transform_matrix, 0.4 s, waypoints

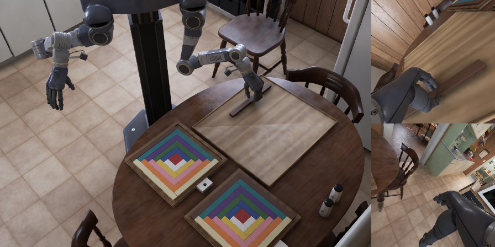R 332 -401 264, 0 0 -100, 88 -48 0, 96, tips 15 -12 123, 21 106 124, 4 106 125, -13 107 122, -28 104 102. L 317 431 27, 0 1 -100, -85 -52 -1, 18, tips 15 -29 124, 24 -63 126, 6 -63 125, -10 -40 61, -21 -40 55. Base. Camera 1575 -97 1434, -64 10 -76, 21 98 -5
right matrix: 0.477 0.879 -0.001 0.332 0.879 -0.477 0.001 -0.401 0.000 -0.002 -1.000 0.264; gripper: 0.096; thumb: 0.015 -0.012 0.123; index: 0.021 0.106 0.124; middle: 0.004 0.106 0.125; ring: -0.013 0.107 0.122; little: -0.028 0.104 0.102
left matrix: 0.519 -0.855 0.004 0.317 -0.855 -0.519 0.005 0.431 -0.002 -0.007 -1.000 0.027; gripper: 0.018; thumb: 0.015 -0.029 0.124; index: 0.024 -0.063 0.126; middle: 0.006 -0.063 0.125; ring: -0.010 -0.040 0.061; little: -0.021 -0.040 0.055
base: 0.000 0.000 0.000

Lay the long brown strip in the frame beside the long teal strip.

right matrix: 0.477 0.879 -0.002 0.332 0.879 -0.477 0.002 -0.400 0.001 -0.002 -1.000 0.264
left matrix: 0.518 -0.855 0.003 0.316 -0.855 -0.518 0.003 0.431 -0.001 -0.004 -1.000 0.032; gripper: 0.003; thumb: 0.017 -0.048 0.118; index: 0.023 -0.052 0.122; middle: 0.006 -0.053 0.121; ring: -0.010 -0.041 0.057; little: -0.021 -0.040 0.053
